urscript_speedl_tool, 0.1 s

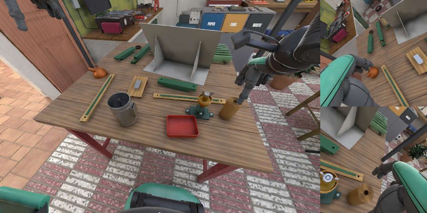R 263 250 276, 0 100 0, 41 0 91, 89, tips 15 -5 124, 23 99 126, 7 99 125, -10 40 66, -21 39 59. L -309 62 359, 0 100 0, -15 0 -99, 96, tips 15 12 123, 21 -106 124, 4 -106 125, -13 -107 122, -28 -104 102. Base. Head 9 40. Camera 426, -2 77 64, 100 3 0

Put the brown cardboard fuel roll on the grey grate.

speedl(in_tool([-0.045, 0.064, 0.086, -0.06, -0.05, 0.27]), a=5) # right
rq_move(16) # right
set_thumb([0.000, 0.000, 0.000]) # right
set_index([0.000, 0.000, 0.000]) # right
set_middle([0.000, 0.000, 0.000]) # right
set_ring([0.000, 0.000, 0.000]) # right
set_little([0.000, 0.000, 0.000]) # right
speedl(in_tool([0.000, 0.000, 0.000, 0.00, 0.00, 0.00]), a=5) # left
rq_move(0) # left
set_thumb([0.000, 0.000, 0.000]) # left
set_index([0.000, 0.000, 0.000]) # left
set_middle([0.000, 0.000, 0.000]) # left
set_ring([0.000, 0.000, 0.000]) # left
set_little([0.000, 0.000, 0.000]) # left
set_base([0.000, 0.000, 0.00])
set_head([0.00, 0.00])
